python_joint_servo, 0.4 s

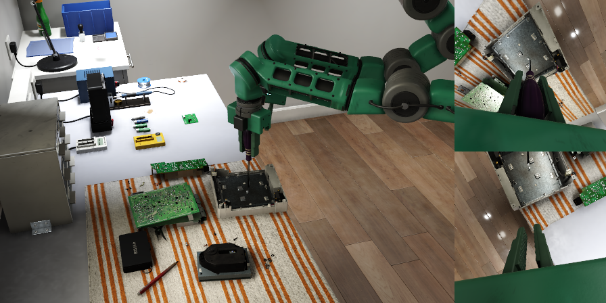R joints 21 -42 82 63 66 -117 128, 438 -285 111, 27 38 -88, 94 -29 16, 15. L joints -35 36 41 20 42 -121 111, 525 -128 141, 0 0 -100, -57 82 0, 29. Torso joints 269. Camera 870 1030 893, -20 -83 -53, -97 25 -2
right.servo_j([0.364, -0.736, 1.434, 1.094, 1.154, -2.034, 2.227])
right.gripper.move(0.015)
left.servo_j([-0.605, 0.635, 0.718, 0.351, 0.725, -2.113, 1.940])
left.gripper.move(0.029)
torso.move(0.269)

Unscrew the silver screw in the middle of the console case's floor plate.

right.servo_j([0.365, -0.734, 1.432, 1.093, 1.153, -2.033, 2.225])
left.servo_j([-0.598, 0.639, 0.635, 0.460, 0.757, -2.165, 1.012])
left.gripper.move(0.000)
